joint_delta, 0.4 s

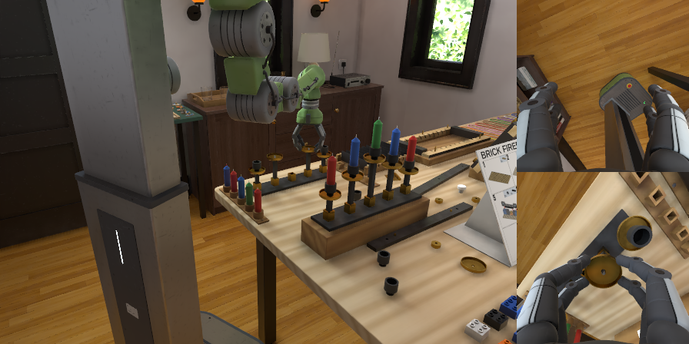R joints -11 15 58 23 140 119 -139, 592 -102 131, -1 0 -100, 34 -94 0, 35, tips 20 -24 146, 18 27 146, -18 30 146, -18 -29 146. L joints 80 -45 66 91 57 -145 112, 128 464 127, 0 0 -100, 70 -71 0, 126, tips 18 74 147, 18 -74 147, -18 -74 147, -18 74 147. Torso joints 740. Base. Camera -593 -709 599, 75 53 -40, 57 -82 -2

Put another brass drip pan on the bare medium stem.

R500499499500501499501505t500497500i500503500m500504500r500498500 L500500501500500500500500 B500500500
